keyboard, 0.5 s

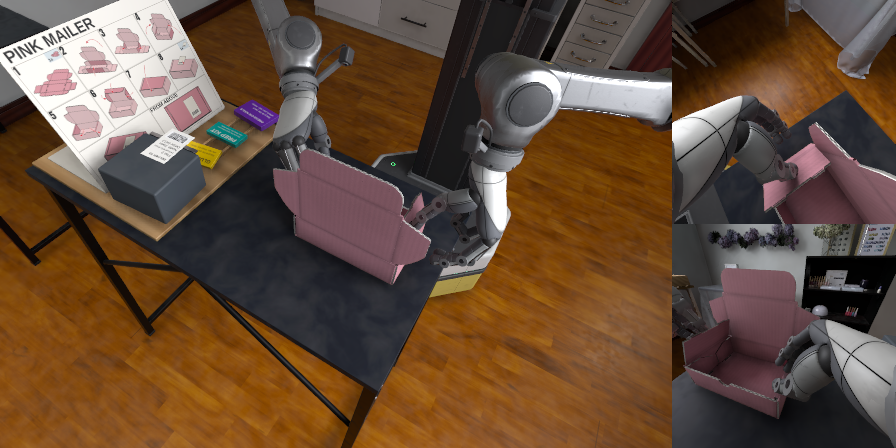R 12 494 498, 45 81 -39, -46 -16 -87, 19, tips 16 33 134, 26 69 136, 7 67 135, -11 43 72. L 174 481 365, -58 81 9, -63 -52 57, 40, tips 14 -20 135, 26 -76 135, 7 -76 135, -11 -44 71. Base. Camera 1308, 5 78 63, 100 -7 0

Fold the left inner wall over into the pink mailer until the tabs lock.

R> z6 middle -1 2 1 L> a22 f23 w14 k7 q3 l9 x1 thumb 1 -3 -1
